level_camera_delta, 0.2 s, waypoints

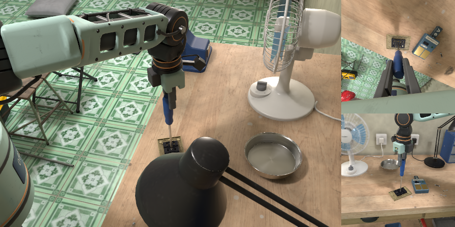R -33 591 645, 0 100 0, 41 0 -91, 19. Camera 775, -4 69 72, 100 5 0

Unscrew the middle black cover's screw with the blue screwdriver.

R499494500500524500481
